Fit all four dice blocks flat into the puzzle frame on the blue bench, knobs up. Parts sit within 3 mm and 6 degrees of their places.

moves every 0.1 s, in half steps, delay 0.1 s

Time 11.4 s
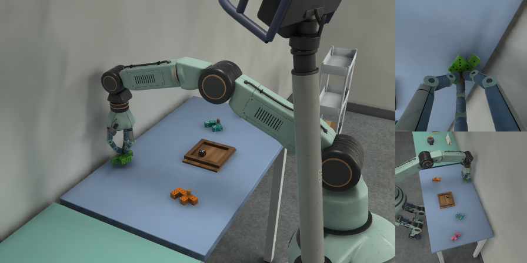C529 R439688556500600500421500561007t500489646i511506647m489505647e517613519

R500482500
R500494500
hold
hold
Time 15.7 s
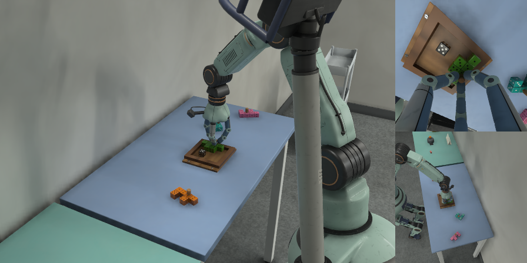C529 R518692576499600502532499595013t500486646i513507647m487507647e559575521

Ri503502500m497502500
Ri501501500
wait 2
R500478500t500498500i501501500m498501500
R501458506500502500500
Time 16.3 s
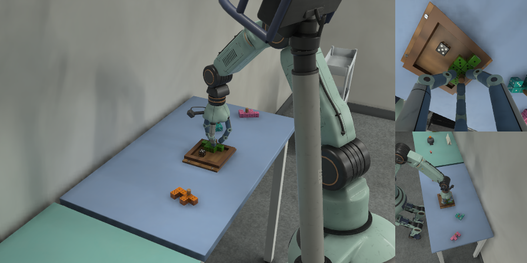C529 R518692576499600502532499595022t500481647i517509647m484509647e559575521

R505456529509512505500
R508466558519524511500
R511478579523534516500
R513486587525538519500
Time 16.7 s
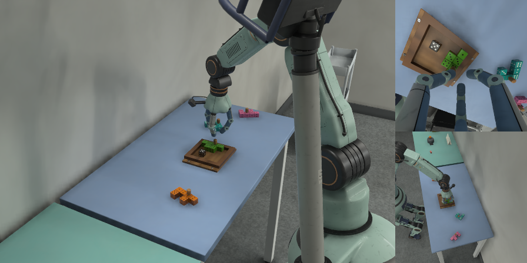C529 R519684583496600509541494591025t500479647i518510647m482510647e562572518

R513494591525540524500
R513498591524540526500
R512504590524538526500
R512510585522534527500
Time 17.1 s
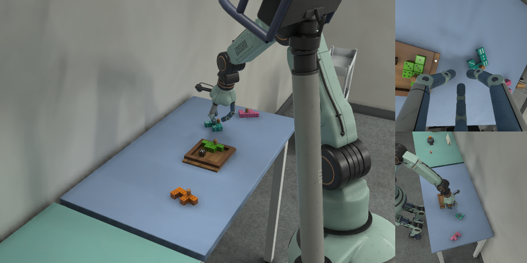C529 R521682603485595529567489573025t500479647i518510647m482510647e565573522

R509512565518526523500
R507514541511518514500
R503510521
hold
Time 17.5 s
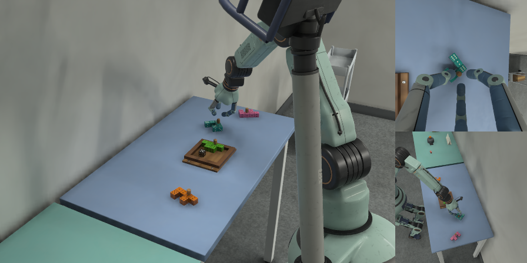C529 R523684618478587544582492557025t500479647i518510647m482510647e565576527

R500500500503500501500
R499500498
R499502498500500500500
R500502500497500499500
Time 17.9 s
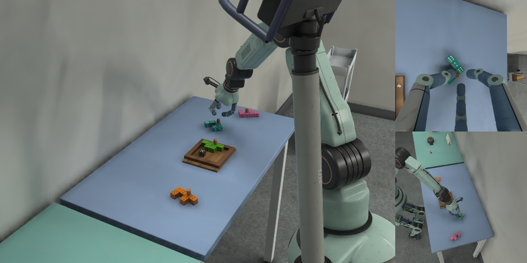C529 R523684619477586545583492556025t500479647i518510647m482510647e565576527

R499508503488500494500
R497516504480500490500
R496520506467500483500
R497520508456500477500
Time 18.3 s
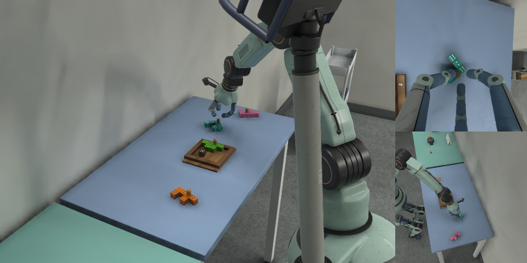C529 R523686619481591538582494556025t500479647i518510647m482510647e563579530

R497520508453500476500
R497522508456500477500t500505500i496498500m504498500
R499524503471500485500t500504498i495497498m505498498
R500520500488500494500t500505500i496497500m504498500
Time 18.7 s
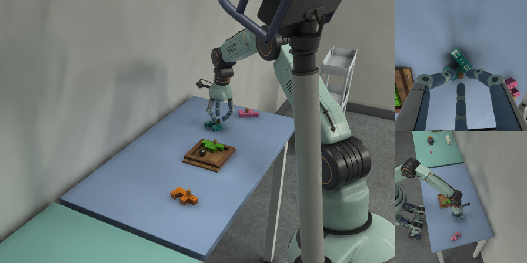C529 R523691620498600505582499558024t500480647i517510647m482510647e557593544

R502510499t500505500i495497500m504498500
Rt500503501
Rt500505500i496498500m504498500
Rt500501500i499500500m504497500
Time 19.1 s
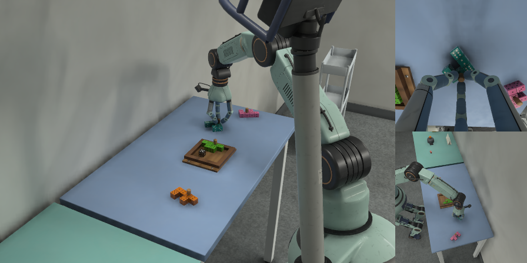C529 R523694619500600500582500558013t500486647i512507647m487508647e556597547

Rm504497500
Rt500503499i497497498m502499499
Rt500507497i491494495m506497496
R498500501t500510495i488493493m508495494
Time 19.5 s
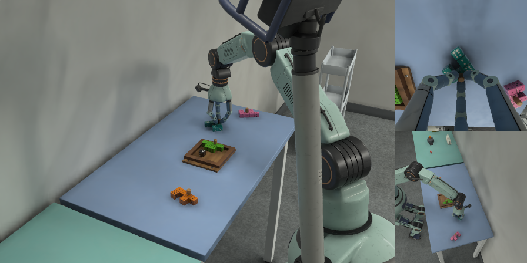C529 R523694619500600500582500558010t500487647i512507647m490506647e556597547

R498492501i489493494
R500482500m508495495
R502470499t500508496
R500460500
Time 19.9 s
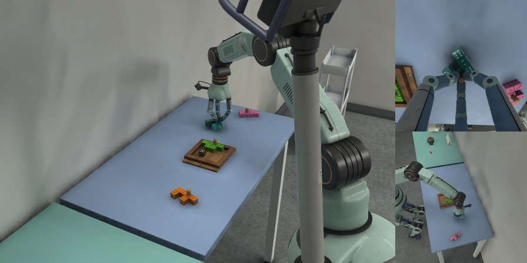C529 R523692619500600500582500558008t500488646i510507647m490506646e556596546

R500460500
R500468500
R500482500t500509496i489492494m509495495
Rt500510495i488491493m511494494
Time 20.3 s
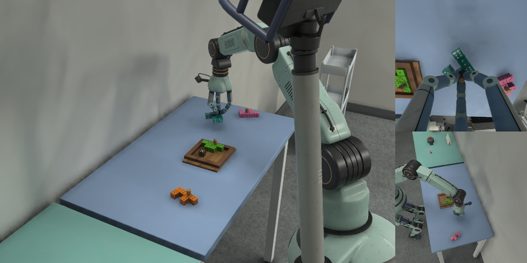C529 R523684620500600500582500558008t500488646i510507647m490506646e557594544

Rt500511495i486490492m512493493
Rt500511494
R499496498500498500500
R497486488500486500500m512494493
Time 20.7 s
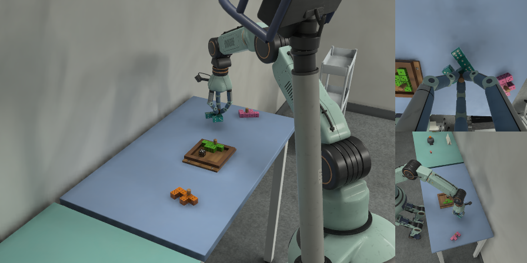C529 R523684619500600500581500558007t500488647i510506647m490506646e558593544

R495474476500470500500
R492474461498454501500
R490480452497442499500
R488486448497434499500
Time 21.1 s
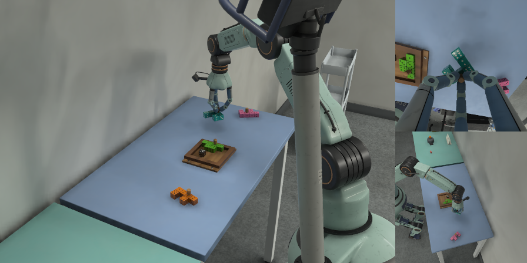C529 R522679613500600500563500578007t500488646i510506647m490506646e558589540

R487488446497432499500
R490492447498434501500
R489494445498434501500
R489496445497434499500
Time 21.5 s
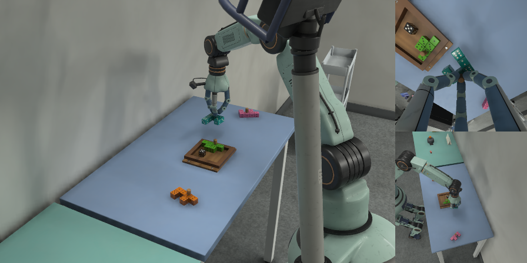C529 R519677601500600499517501599007t500488646i510506647m490506646e559582532

R488496448497432499500
R489498450496434502500
R487500446496434502500
R489502445498432501500
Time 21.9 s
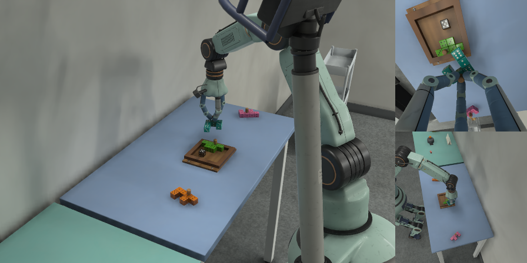C529 R516676589501600498466502594007t500488646i510506647m490506646e559577525

R490502447498432501500
R488504448496434502500
R488506448496434502500
R488508448496434502500
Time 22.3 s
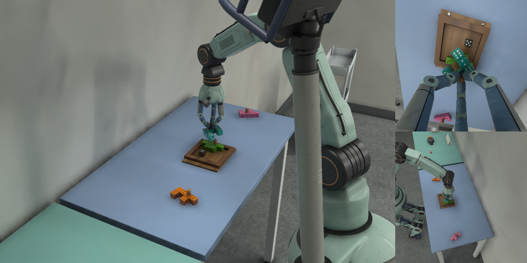C529 R514677577501600497424503565007t500488646i510506647m490506646e560574519

R487512446496434502500i487489491
R488518448498436501500
R490524452498440501500
R493530468498458501500
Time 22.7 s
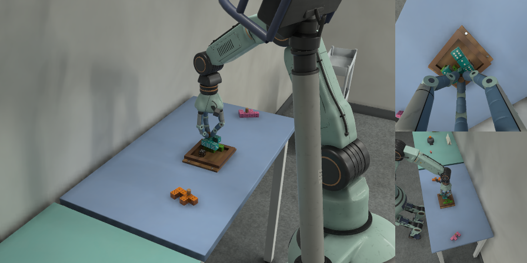C529 R511681566502600496402503520007t500488646i510506647m490506646e561571515

R497532484498480501500t500509495i488491492m509495495
R499522494498492501500t500508497i490492494m507496497
hold
Rt500508496
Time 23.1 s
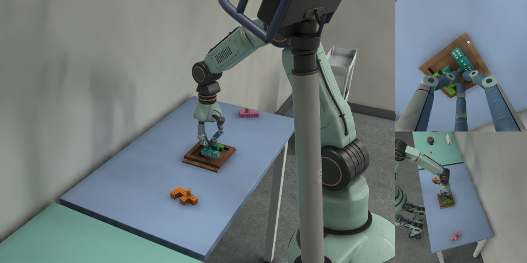C529 R510686562502600496400502505008t500487647i510506647m490506646e559572515

Rt500509496i491492494m508496496
hold
R501502502502502499500
R501504502
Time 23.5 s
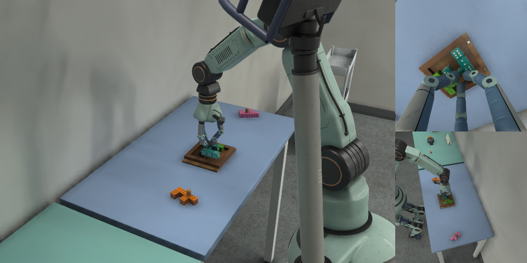C529 R511686562502600496400502505008t500488647i511506647m490506646e559572515

R500506500501502497500
R498508501
R498510501
R498510501
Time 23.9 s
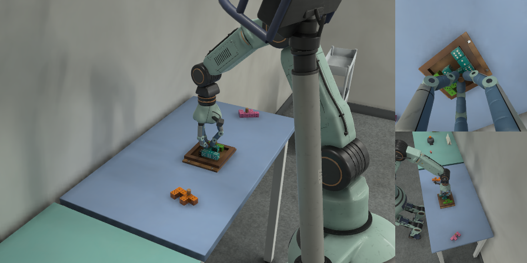C529 R510688563503600497400503507008t500488647i511506647m490506646e558573515

R500510500
R500510500
R500512500
R499512498
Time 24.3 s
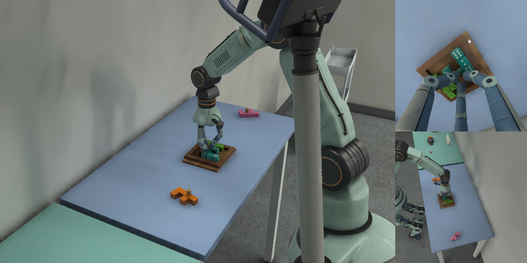C529 R510690563503600497400503506008t500488647i511506647m490506646e557573516

R501512497500498500500
R503510496t500509495i489490492m511494493
R502498499500500500500t500510495i488488491m513492492
R502496499i488488491
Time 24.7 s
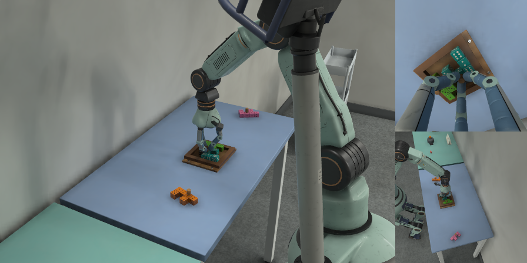C529 R510691563503600497400503506008t500489646i510507646m489507647e557574517

hold
hold
hold
hold
R504494498
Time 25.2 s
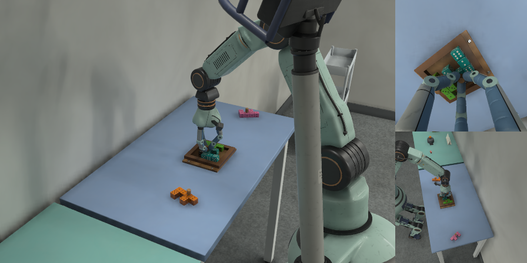C529 R510691563503600497400503506007t500489646i510507646m489507646e557574517

R504488498
R501488497
R500488500t500508496i491492494m508496495
R498492501
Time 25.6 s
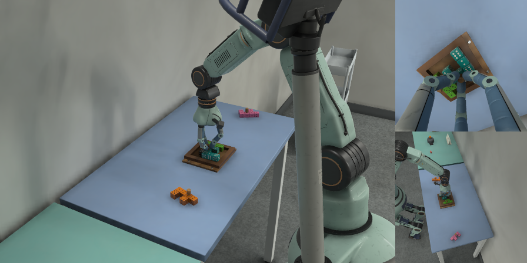C529 R511689562503600497400503506007t500488647i510506646m490506646e558573516

hold
Rm508495496
hold
hold
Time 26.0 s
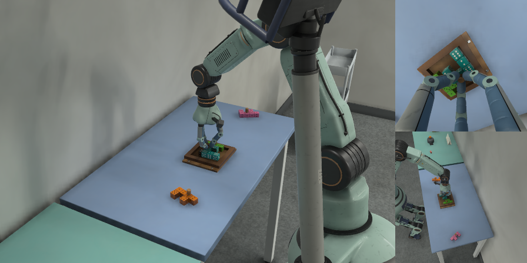C529 R510688562503600497400503506008t500488647i511506646m490506646e558573516

R501502502500506500500
R501504502501512502500
R501508502501510502500
R502510499
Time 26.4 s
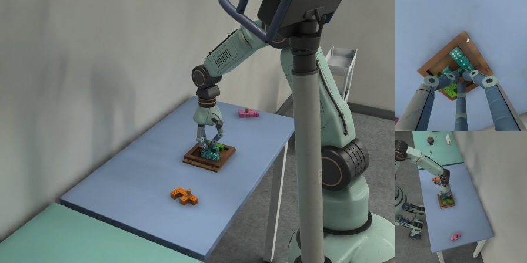C529 R510689563502600497401502511008t500488647i511506646m490506646e558573516

R501510497
R499510498
R500510500
R500510500i491493495
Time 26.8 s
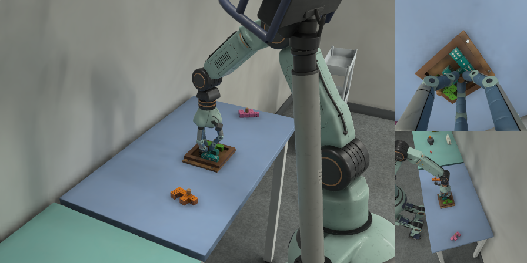C529 R510691562502600497401502512008t500488647i511506646m490506646e557573516

R500506500
hold
Rt500510495i489493494m509494495
Rt501509496i490494495m507495496
R500502500t500506497i493495496m506496497
Rt500502499i498498499m502499499
Rt500499500i501500500m499501500
Rt500497500i503501500m497502500
Rt500495500i504502500m496503500
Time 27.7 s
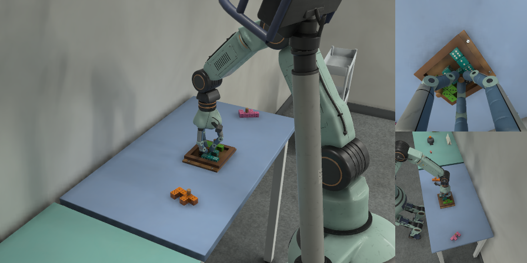C529 R510692563502600497401502512010t500487647i511506647m489507646e557574517

Rt500494499i505503499m494503500
Rm496502501
Rt500498500i502502500
hold
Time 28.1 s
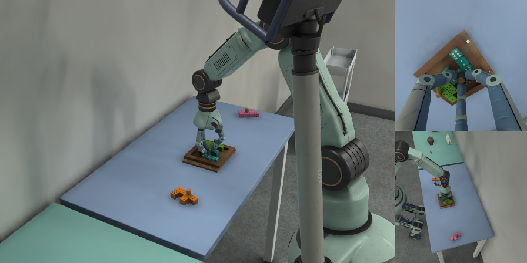C529 R510693563502600497401502512021t500481646i516509646m484510646e557574517

Rt500501500m500499500
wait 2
R500478500t500498500i501500500m499501500
R503458505502502499500
R517458530507516501500
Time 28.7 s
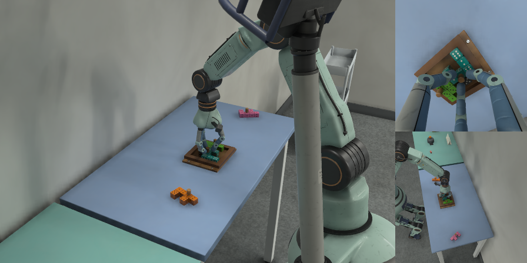C529 R510691563502600497401502512022t500481646i517510647m483509647e557573516

R532470558511532504500
R542482577513542505500
R547490584516546506500
R549492587517548507500
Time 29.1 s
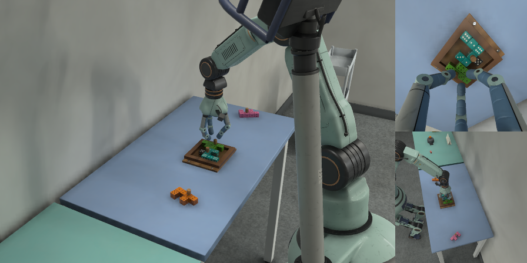C529 R516684574500600504405499532025t500479647i517510647m483510647e562571516

R549494587516548510500
R547496588517548512500
R547498588517548512500
R548498586516548515500
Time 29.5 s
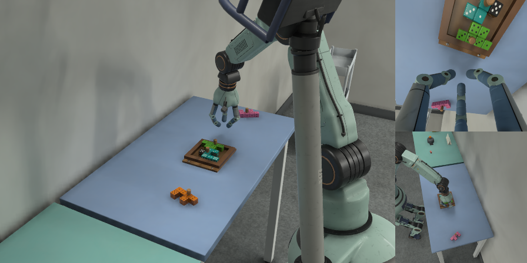C529 R527682594496599516424486564025t500479647i517510647m483510647e565572520

R548498586517546516500
R549500587515546517500
R547502588515546517500
R546504586514544520500
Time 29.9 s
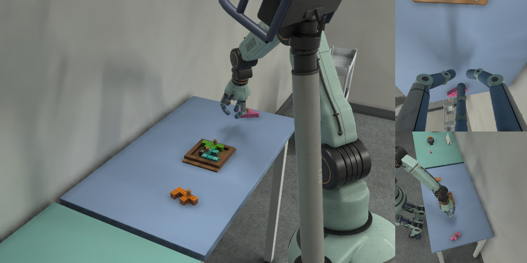C529 R538682613493595529454471584025t500479647i517510647m483510647e568575526

R546504586515544522500
R548506586516542523500
R543508579513538523500
R533510559511530517500
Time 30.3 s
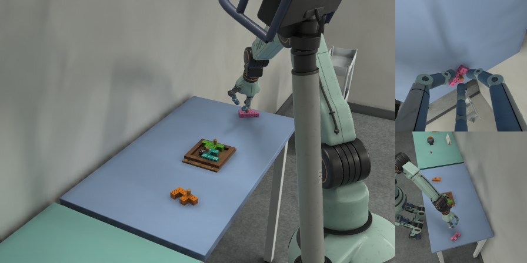C529 R548683633489590542490457590025t500479647i517510647m483510647e570579535

R522512541508520512500
R510506520505510506500
hold
hold
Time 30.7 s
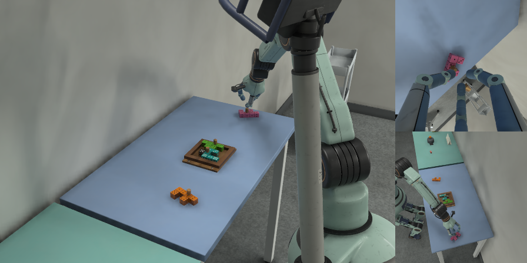C529 R554685643488587548509452587025t500479647i517510647m483510647e572583540

hold
hold
R499510503488500497500
R499518503475500494500
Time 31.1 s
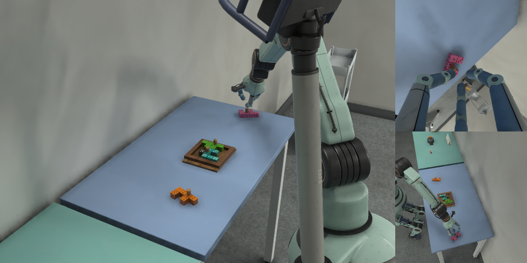C529 R554684643488586549509452587025t500479647i517510647m483510647e572583540

R499520507463500491500
R500518509452500488500
R500520509449500487500
R499524507455500489500t500505500i496498500m503498500
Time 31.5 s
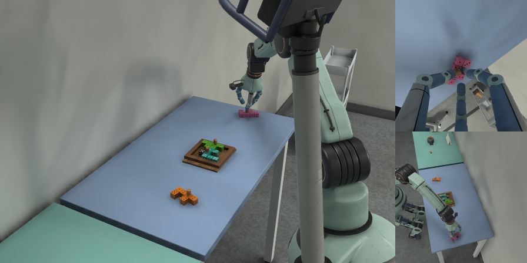C529 R554689644494597523507477597025t500479647i517510647m483510647e571593550

R499524503470500492500t500503499i495498498m505497498
R500520500488500497500t500504500i496498500m504497500
R500510500t500505500i496498500m504497500
R500502500500500500500t500504501m503498501
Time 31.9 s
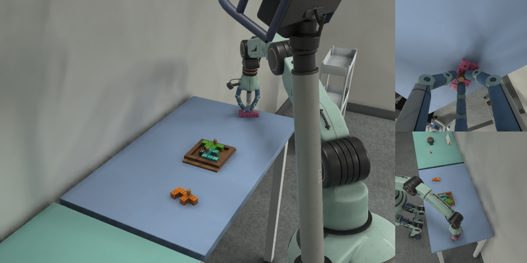C529 R554694644500600500506500600017t500483646i514508646m486508646e570610561

Rt500504500i496498500m504498500
Rt500505500i496497500m505497500
Rt500501499i499499499m502499499
Rt500505497i494497496m507496496
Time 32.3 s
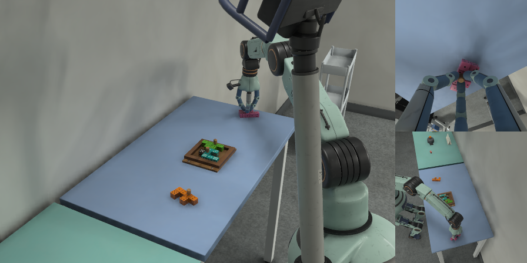C529 R554694644500600500506500600010t500487647i511507647m489506648e570610561

Rt500508495i489494493m512493492
R498498501t500511494i486492491m514492491
R500492500t500510495i487493492
R500482500
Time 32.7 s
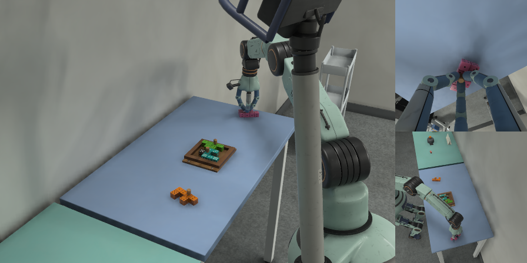C529 R553694644500600500506500600008t500488646i511506646m490506646e570610561

R500470500i487493493
R500460500
R500460500
R500468500
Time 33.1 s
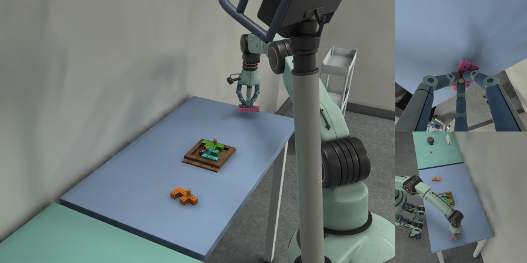C529 R553687644500600500506500600008t500488646i511506646m490506646e570608560

R500482500
hold
hold
hold
R492490475500492500500
